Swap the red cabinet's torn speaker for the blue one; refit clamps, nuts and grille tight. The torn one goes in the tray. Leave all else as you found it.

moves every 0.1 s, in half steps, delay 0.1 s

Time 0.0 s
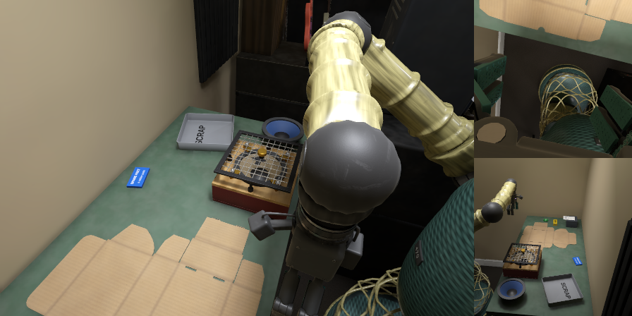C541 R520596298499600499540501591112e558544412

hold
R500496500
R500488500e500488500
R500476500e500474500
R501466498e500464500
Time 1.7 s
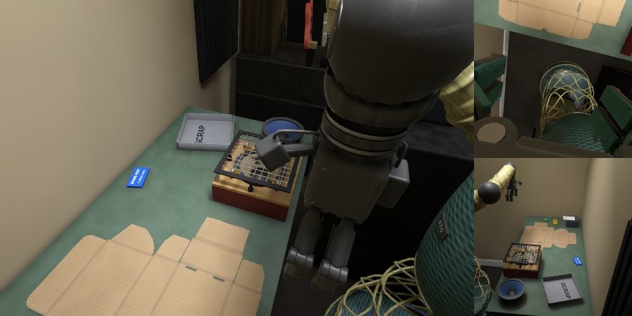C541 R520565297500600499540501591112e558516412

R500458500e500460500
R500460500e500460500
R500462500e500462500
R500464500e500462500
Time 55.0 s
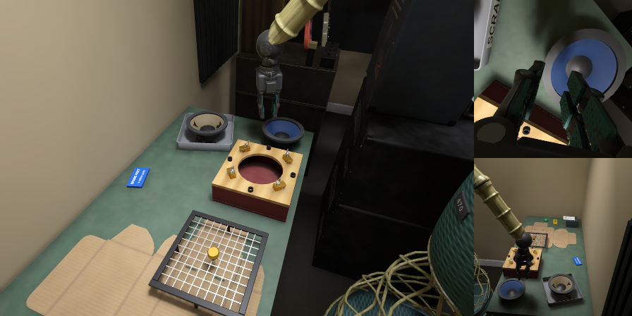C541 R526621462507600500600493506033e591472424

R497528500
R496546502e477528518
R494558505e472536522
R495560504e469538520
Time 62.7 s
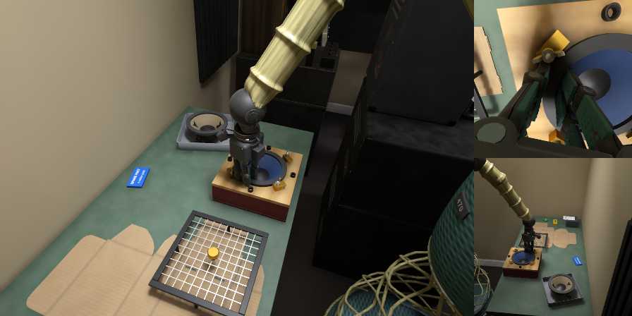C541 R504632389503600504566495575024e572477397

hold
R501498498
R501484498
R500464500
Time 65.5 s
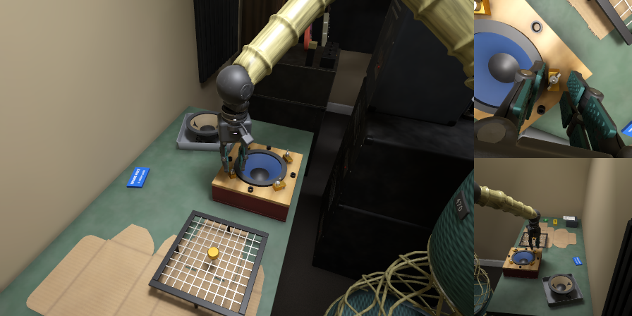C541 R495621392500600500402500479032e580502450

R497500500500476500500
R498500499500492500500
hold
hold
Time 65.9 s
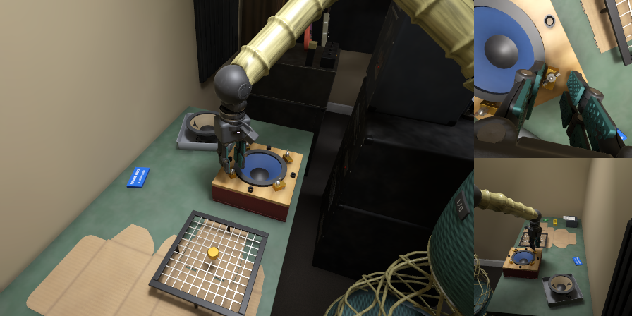C541 R494621393500600500409500458032e580504452

R503518500
R503536500
R502542501e485522504
R502534501e489520505
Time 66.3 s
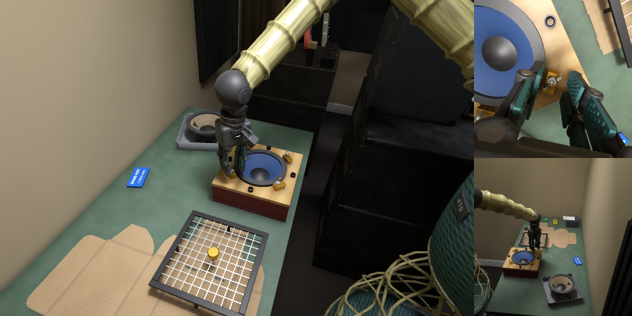C541 R494625392500600500409500458032e579506451

R502520501
R501506498500500500468
hold
hold
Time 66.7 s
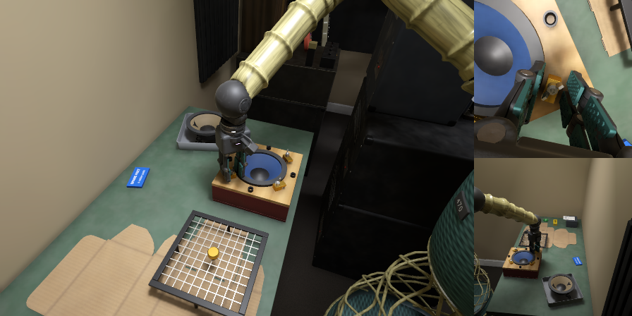C541 R494630393500600500409500458026e577509452

R500500500
R500500500500502500500
R500498500502516501500
R500498500506534502500
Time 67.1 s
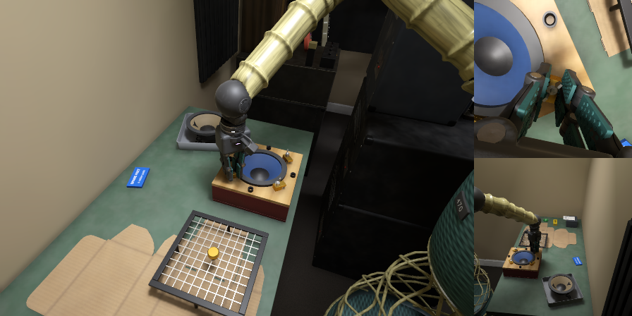C541 R494630393500600500409500459017e577509452

R501498498504558501500
R498498499503576500500e493470468
R498498499502586501500
R500498500502586501500e494468464
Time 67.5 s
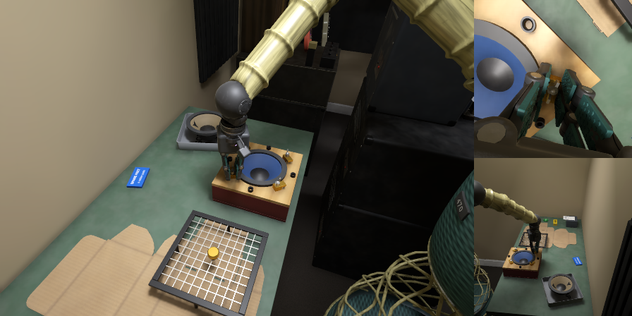C541 R494630393500600502400500498017e576503446

R500498500502588501500
R500498500502588501500
R500498500503588500500e493466454
R500498500503584500500
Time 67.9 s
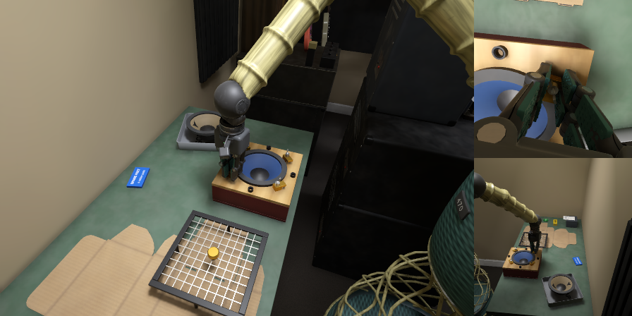C541 R494630393501600501419500559017e574496438

R500498500503564500500
R500498500503542500500
R500498500503522500500
hold
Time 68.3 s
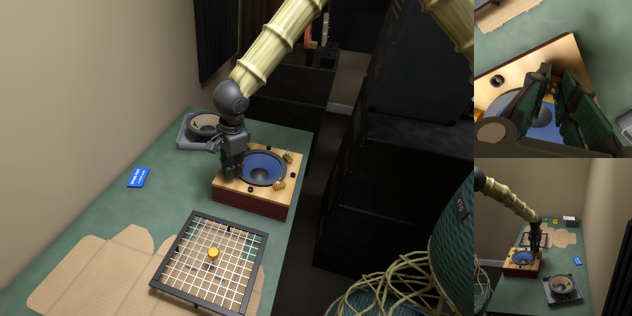C541 R494630393502600500456501590017e573492431

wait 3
R500496500
hold
hold
R500496500503500500511
hold
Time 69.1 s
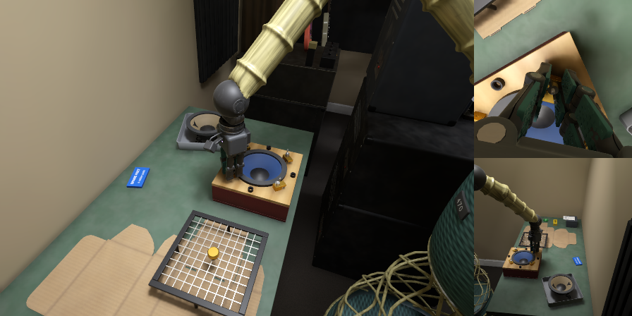C541 R494630393502600500459501591017e573491430

hold
R501500498501500498500
R500496500500500500500
R500488500498500503500
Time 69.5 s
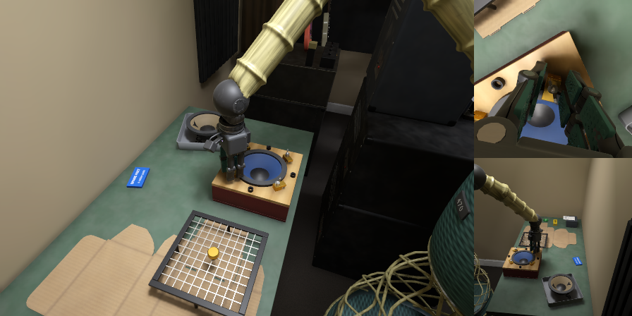C541 R494629393502600501459500591028e573491429

R503486500
R503492500
hold
R498500499500500500472
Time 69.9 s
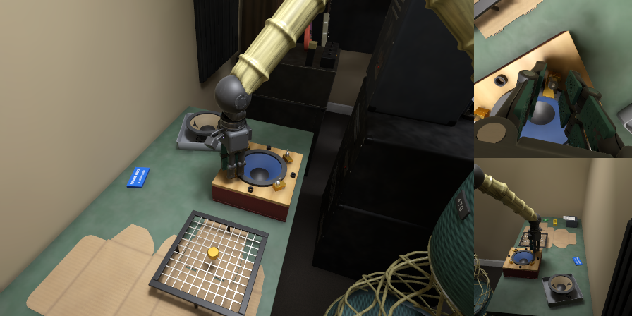C541 R494627393500600500459500591028e575489430

hold
hold
hold
R498500499500506500500
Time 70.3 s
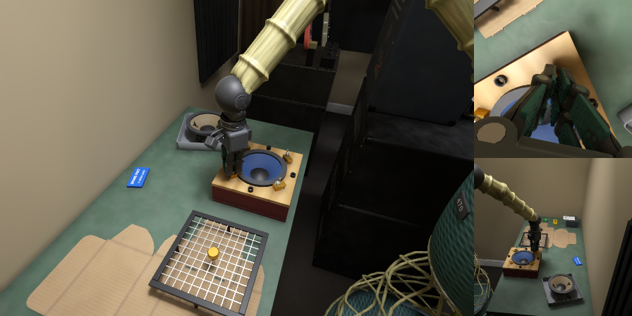C541 R494627393500600500459500591006e575489430

R500500500502544501500e497486473
R500500500502584501500
R500500500502602501500
R500500500502606501500
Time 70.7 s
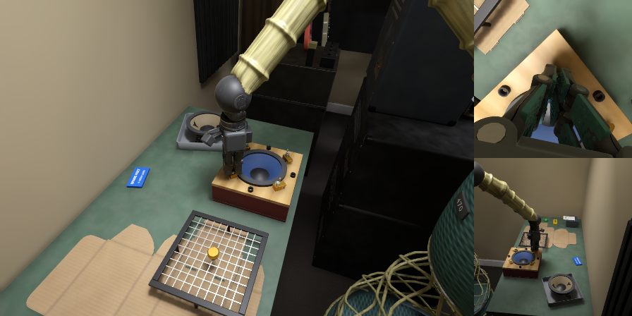C541 R494627393500600500489500599005e574486425

R500498500503606500500e489470419
R500498500503606500500
R500498500503606500500
R500498500503604500500
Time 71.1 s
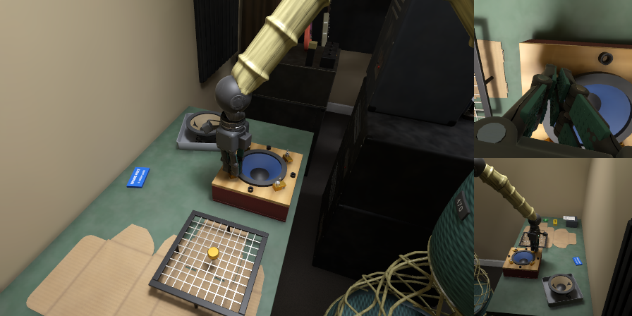C541 R494627393500600499563500577005e572480408

R500498500503606500500e490486417
R500498500502606501500
R499498502502604501500
R499498502503604500500
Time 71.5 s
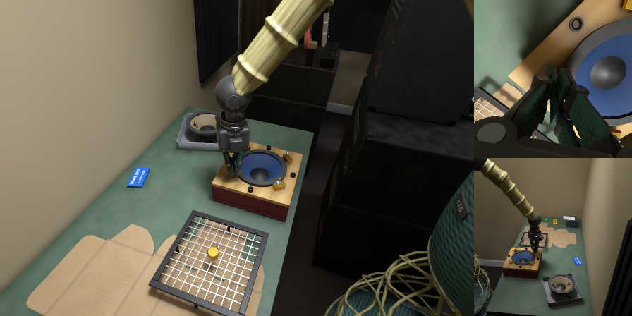C541 R494627393500600499600500509005e570477392

R499498502503600500500
R499498502503596500500e493500441
R499498502503578500500e498500479
R499498502503558500500e501498498
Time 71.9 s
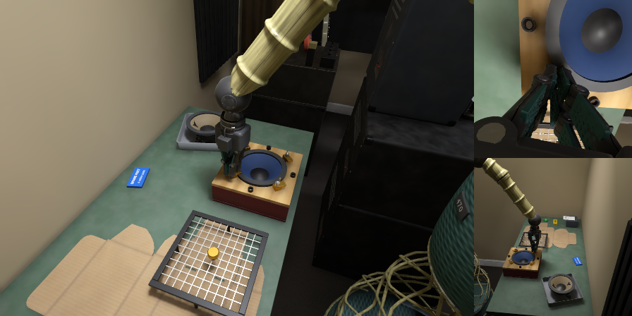C541 R494627392500600499580499439005e568477376

R499498502502534501500
hold
R499498502500504500500
hold
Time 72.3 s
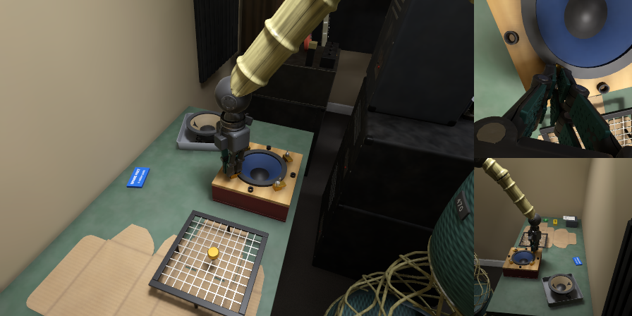C541 R494627392500600500560500420006e568477376

R500500500500500500500
hold
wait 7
R500500500500500500514
hold
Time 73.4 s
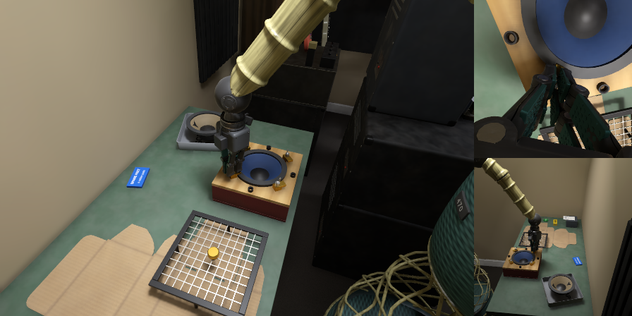C541 R494627392500600500561500420006e568477376

hold
hold
R500492500500502500513
R500474500
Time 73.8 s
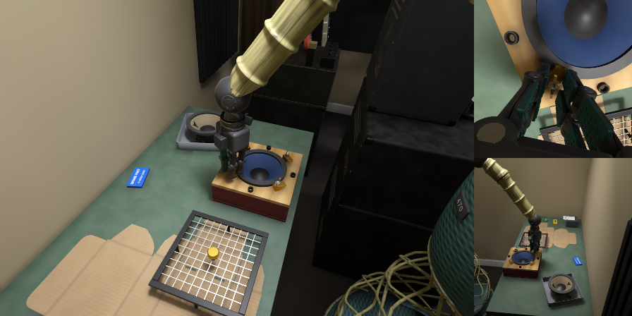C541 R494627393500600500561500420020e568477376

R503460507502484501500
R509460521502442501500
R513472536498408499500
R515488545498392499500e531492620
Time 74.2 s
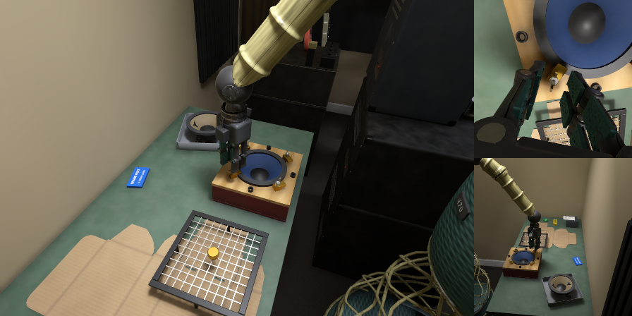C541 R495621394500600501574501433033e573473379

R515500545498388499500e527504624
R516502540498386499500e528512620
R517502539500386500500e529518618
R517502542500386500500
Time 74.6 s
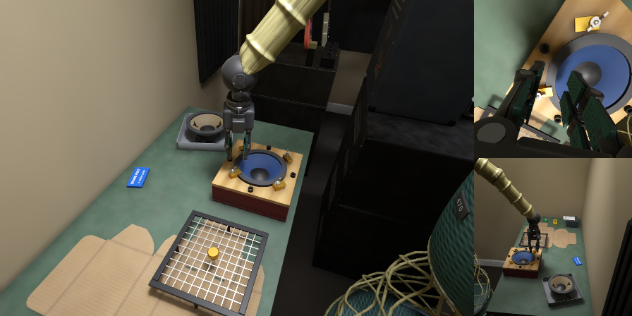C541 R498619404500600500600500509033e579473405

R516504543498386499500
R516504540498386499500e535536613
R516502540500386500500e539540611
R517502542500386500500e541544605
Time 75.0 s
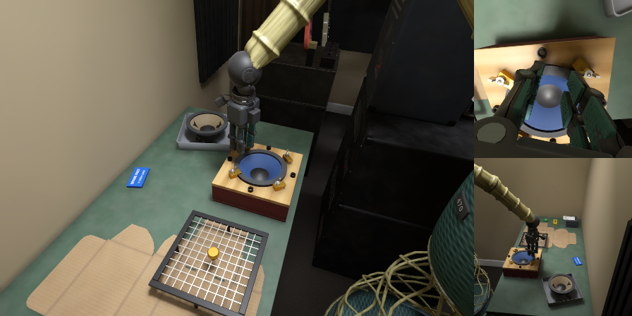C541 R502620413500600500558500581033e586479430

R516502540500392500500e539546594
R513504534500406500500e533544577
R509502526500426500500
R507500517500450500500
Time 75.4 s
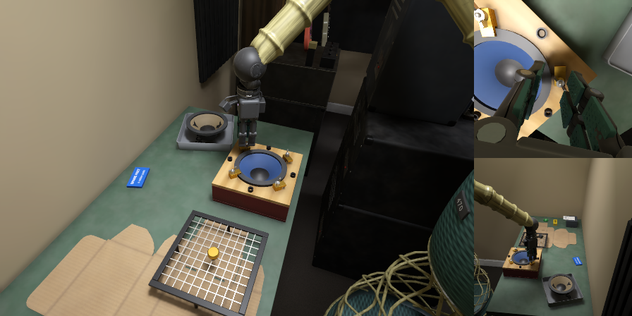C541 R505620422500600500483500599033e595488451

R504500508500472500500
R502500504500488500500
R500500500
hold
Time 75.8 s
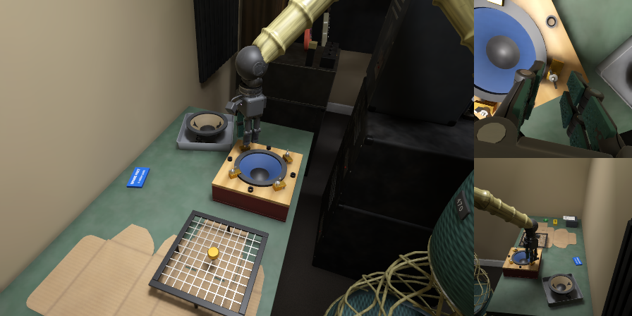C541 R506621425500600500458500591033e597491456

hold
hold
hold
Re492486480
Re483466454
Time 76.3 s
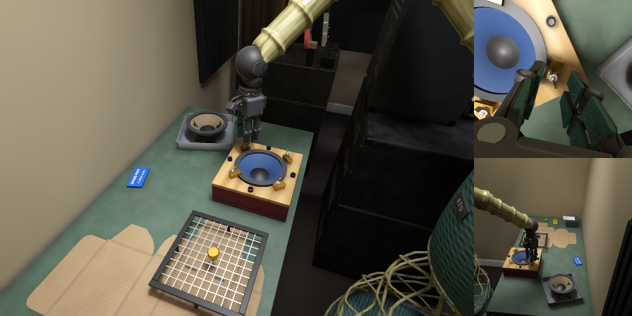C541 R506621425500600500459500591033e597491456

Re479456436
R500498497501500498500e478458433
R500498500e478462433
Re478464433
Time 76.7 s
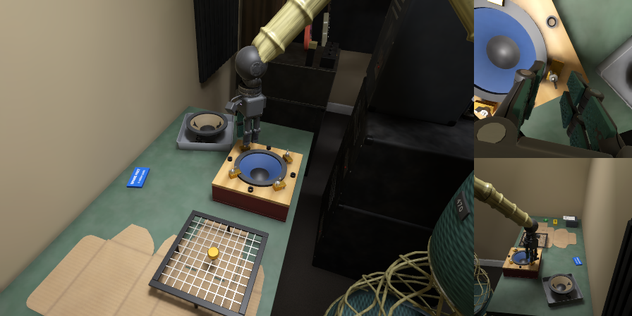C541 R506621424500600500459500591033e592482441

Re478468433
Re478472433
Re479476436
Re481478437
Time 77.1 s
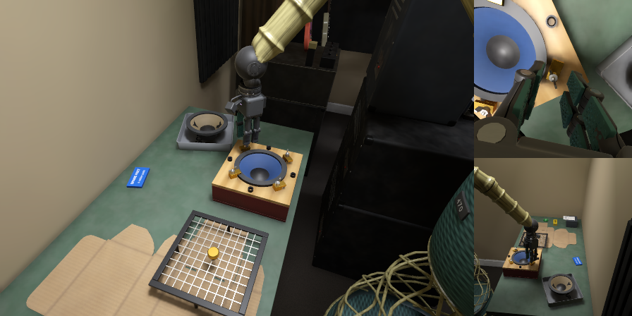C541 R506621424500600500458500591033e588475427

Re479482439
Re482486443
R500498500
Re496496488
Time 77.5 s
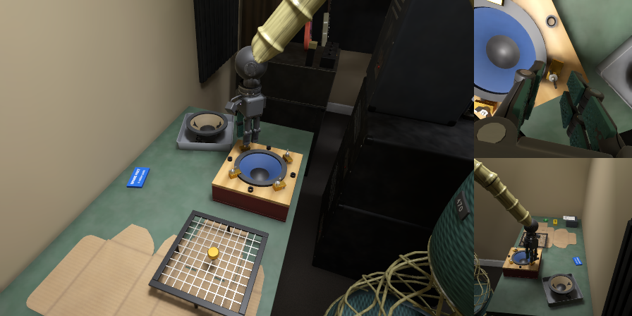C541 R506621424500600500458500591033e585473416

hold
hold
hold
R500518500
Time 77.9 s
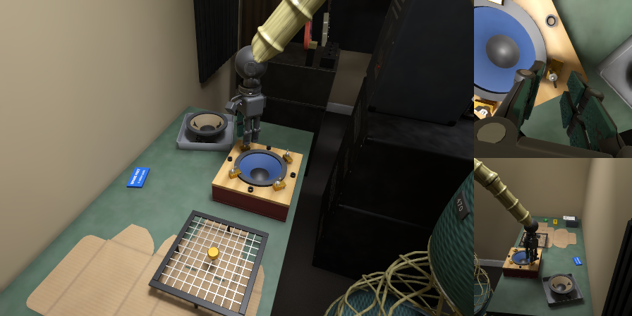C541 R506621424500600500458500591033e584472416

R500538500
R498544499
R498536499
R500520500
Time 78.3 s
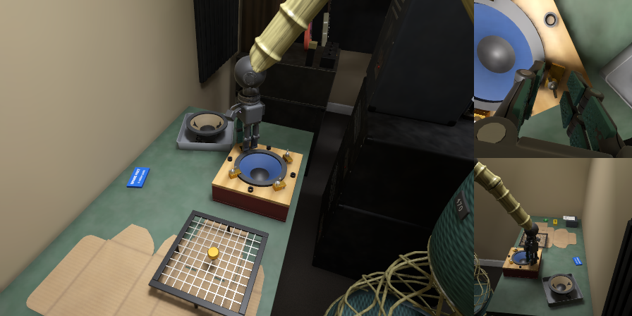C541 R506628424501600500458500591033e581476416

R500506500499500502467
hold
R501498498500500500500
hold
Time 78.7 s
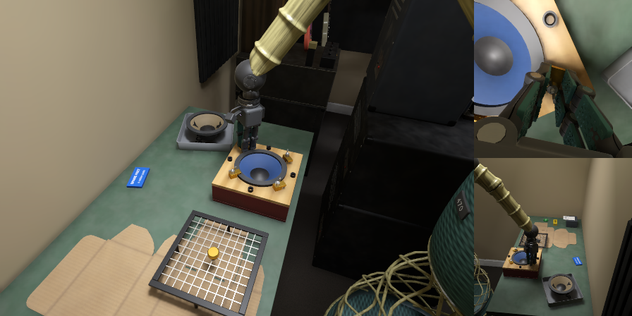C541 R506630425500600500458500591017e579477417

R500500500500498500500
R500498500499484502500
R500498500498466503500
R500498500498444503500
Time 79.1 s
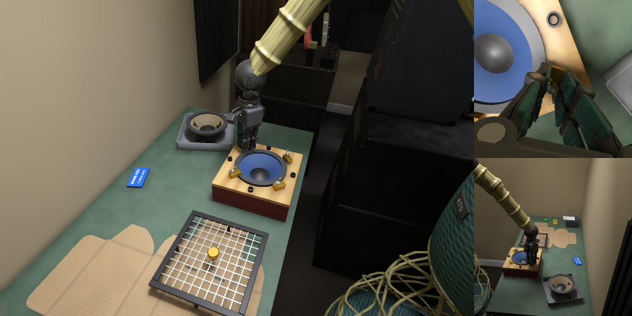C541 R506630425499600499447500585017e581478421

R501498498499424502500
R501498498500414500500
R498498499498414499500
R498498499498414499500
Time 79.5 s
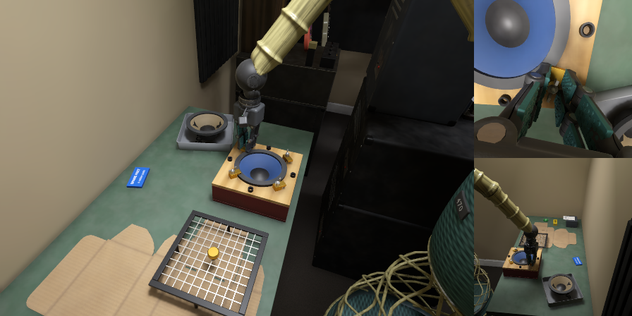C541 R506629425499600498412500547017e584480430

R500498500499412502500
R501498498499412502500
R498498499498418499500
R498498499498436499500
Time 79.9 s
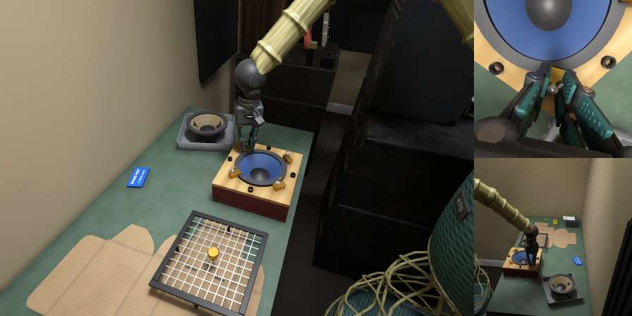C541 R506629425500600498401500484017e589487444

R498498499499458502500
R500498497499480502500
hold
hold
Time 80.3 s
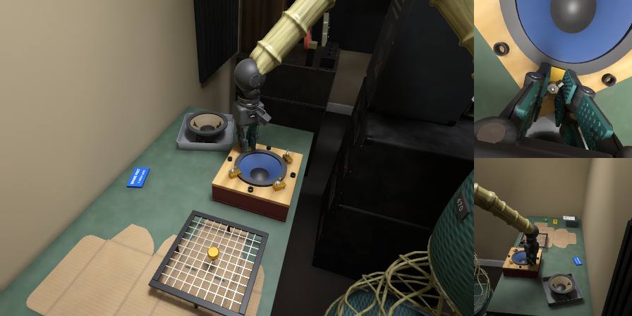C541 R506629425501600498409500458017e591491450

R500498497500500500511
hold
hold
hold
